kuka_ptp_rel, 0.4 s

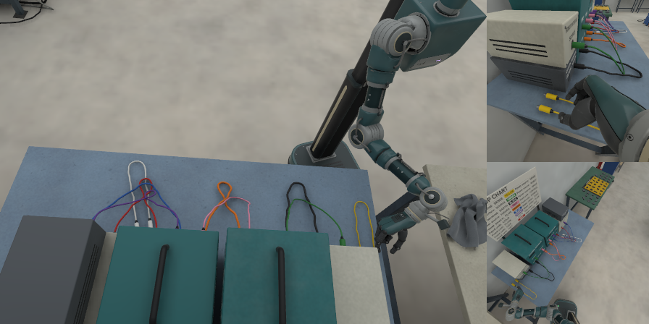R joints 25 7 -10 82 -39 -93 124, 617 -308 85, 56 -22 -80, -36 -93 0, 18, tips 15 24 124, 15 70 125, 6 43 74, -10 40 66, -21 39 60. Torso joints 785. Base. Camera 688 -917 1108, -44 22 -87, 31 95 8

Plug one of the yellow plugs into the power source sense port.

PTP_REL {A1 3.13, A2 2.97, A3 -4.36, A4 -6.47, A5 4.55, A6 1.42, A7 5.00}
GRIP(17.9)
